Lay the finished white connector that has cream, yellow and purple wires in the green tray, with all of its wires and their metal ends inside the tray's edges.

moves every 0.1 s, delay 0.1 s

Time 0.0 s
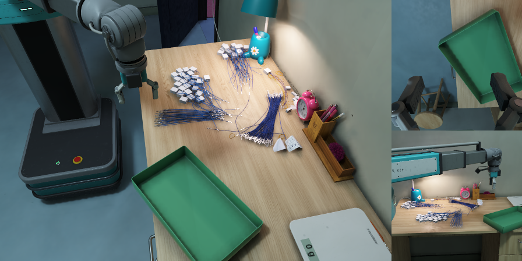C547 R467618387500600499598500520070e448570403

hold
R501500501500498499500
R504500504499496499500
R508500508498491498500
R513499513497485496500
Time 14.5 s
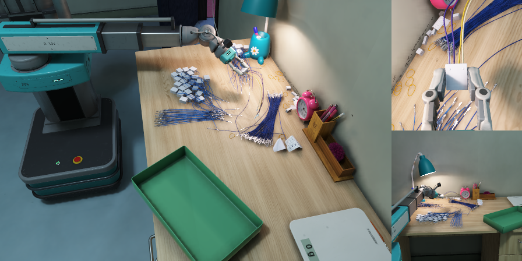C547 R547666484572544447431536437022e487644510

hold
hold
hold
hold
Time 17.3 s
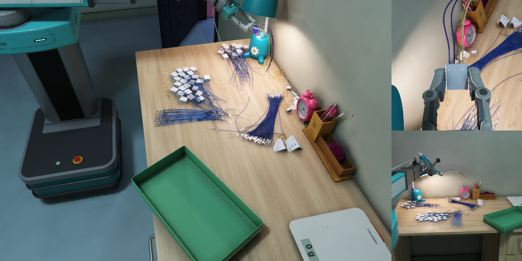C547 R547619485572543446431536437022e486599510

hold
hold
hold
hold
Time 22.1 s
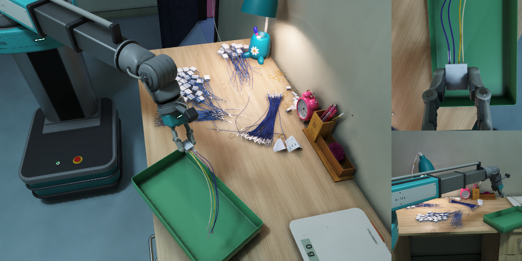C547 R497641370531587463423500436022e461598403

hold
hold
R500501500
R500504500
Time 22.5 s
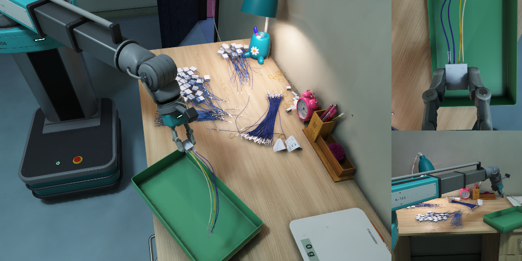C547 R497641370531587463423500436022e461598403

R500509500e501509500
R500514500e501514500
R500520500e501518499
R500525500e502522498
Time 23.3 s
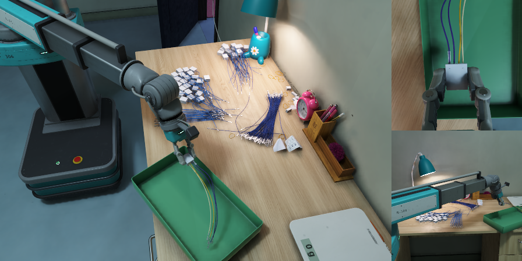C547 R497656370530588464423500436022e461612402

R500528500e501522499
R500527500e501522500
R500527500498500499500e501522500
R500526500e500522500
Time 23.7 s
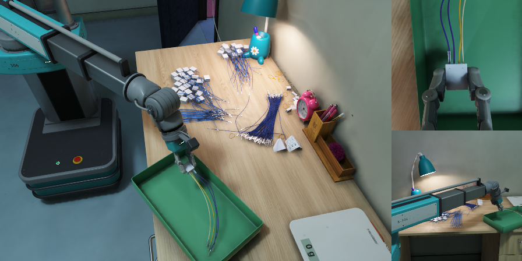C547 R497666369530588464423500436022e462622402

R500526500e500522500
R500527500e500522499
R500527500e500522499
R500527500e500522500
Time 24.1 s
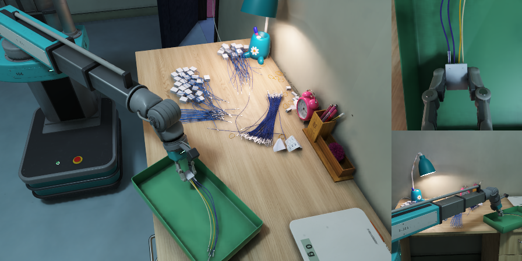C547 R497676369530588464423500436022e462632402

R500524500e499522501
R500518500e498520502
R499511500e498512502
hold
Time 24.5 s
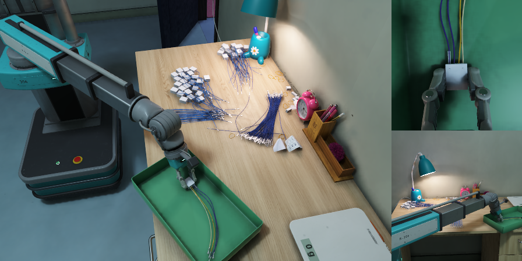C547 R497685369531587463423500436022e461641403

R500499500
hold
hold
hold
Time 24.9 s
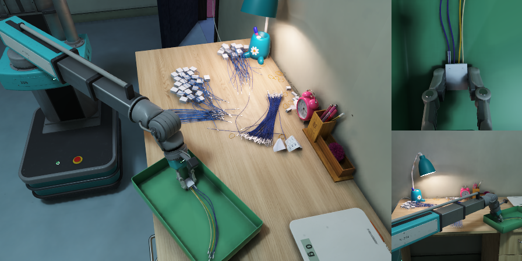C547 R497685369531587463423500436022e461642403

hold
R500500500500500500514
hold
hold
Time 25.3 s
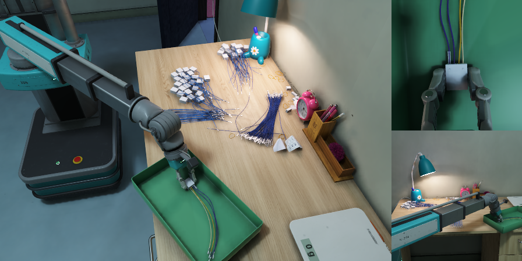C547 R497685369531587463423500436025e461642403

hold
hold
hold
R500498500
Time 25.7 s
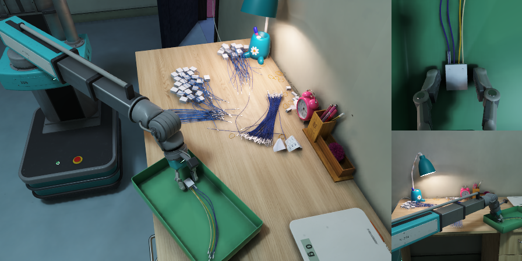C547 R497685369531587463423500436036e461642403

R500494500e500494500
R500487500e500487500
R500479500e499482501
R500473501e498478502
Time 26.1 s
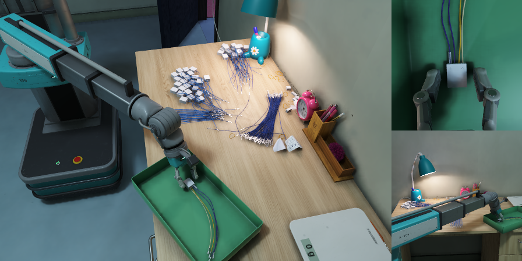C547 R497681369531587463423500436036e461640403

R500471501e498478503
R500472500e498478501
R500473500e499478500
R500474500e500478500
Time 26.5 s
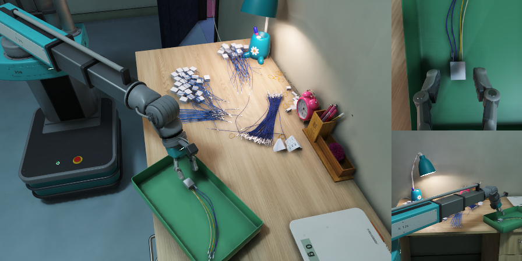C547 R497671370532587461423500436036e461629403

R500473500e499478500
R500474500e500478500
R499476500e500478499
R500482500e502481497
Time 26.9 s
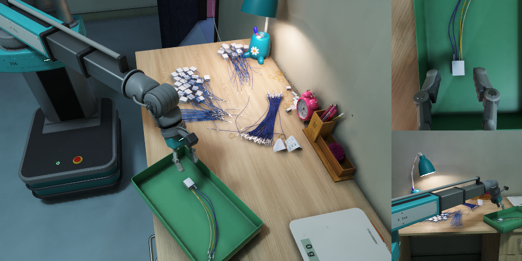C547 R497661370532587462423500436036e461620403

R500491500e501490498
hold
hold
hold
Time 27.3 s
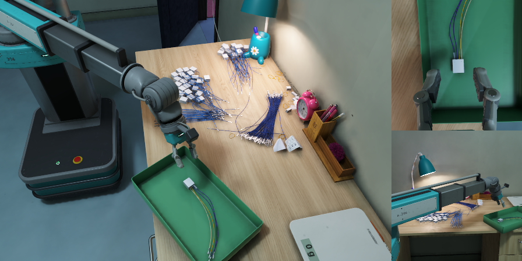C547 R497657370531587463423500436036e461614403

hold
hold
hold
hold
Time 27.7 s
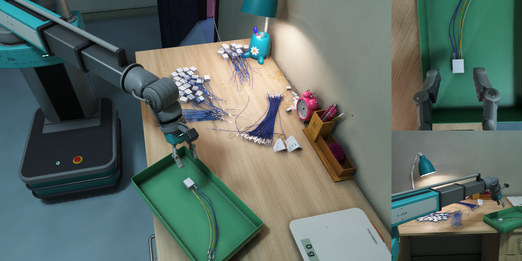C547 R497657370531587463423500436036e461615403

hold
hold
hold
hold
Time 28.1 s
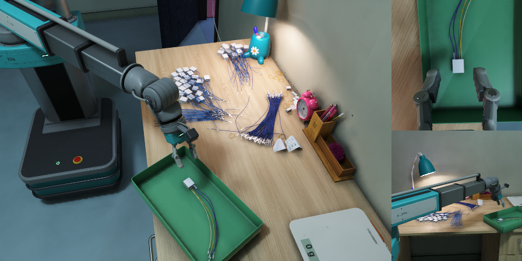C547 R497657370531587463423500436036e461615403

hold
hold
hold
hold
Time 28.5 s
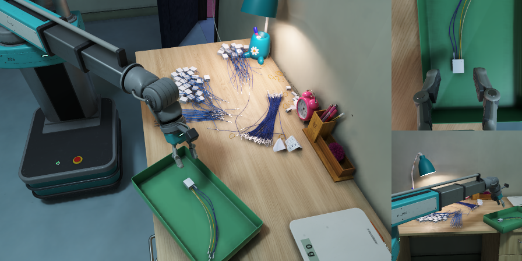C547 R497657370531587463423500436036e461615403

hold
hold
hold
hold
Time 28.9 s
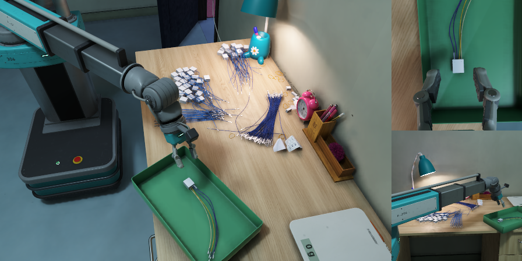C547 R497657370531587463423500436036e461615403

done
